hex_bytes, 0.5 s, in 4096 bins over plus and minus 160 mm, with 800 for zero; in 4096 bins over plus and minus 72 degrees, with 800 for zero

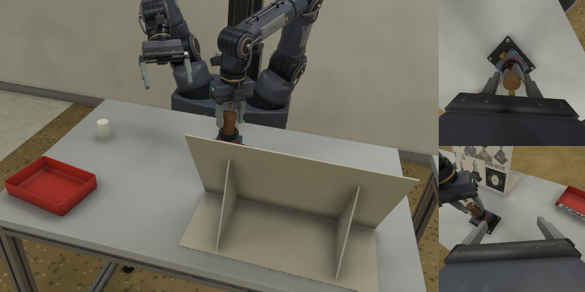R -120 471 1013, 24 64 -73, -95 0 -31, 110. L 54 553 954, 0 100 0, 89 0 45, 53. Base. Camera 668, 3 56 83, 100 -5 0

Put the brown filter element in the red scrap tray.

8007FC7FB80080080000080D7FC7CA7FE7FB17B9C0800800800
